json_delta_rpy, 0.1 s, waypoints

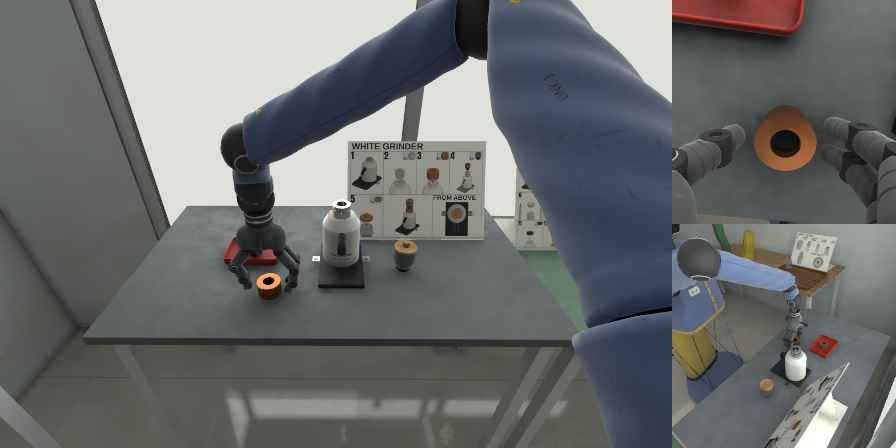R 758 -22 33, 0 1 -100, -23 -97 -1, 77, tips 0 -51 176, 15 49 178, -15 49 178. Base. Camera 143 -27 584, 81 -22 -54, -27 -96 0

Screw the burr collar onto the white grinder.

{"arm": {"position": {"x": 0.7, "y": 0.3, "z": -3.9}, "rotation": {"roll": 0.1, "pitch": -0.1, "yaw": 0.0}, "thumb": {"thumb_x": 0.0, "thumb_y": -0.2, "thumb_z": 0.0}, "index": {"index_x": 0.0, "index_y": -0.4, "index_z": 0.0}, "middle": {"middle_x": 0.0, "middle_y": -0.2, "middle_z": 0.0}}, "base": {"forward": -0.2, "left": 0.0, "turn_left": -0.1}}
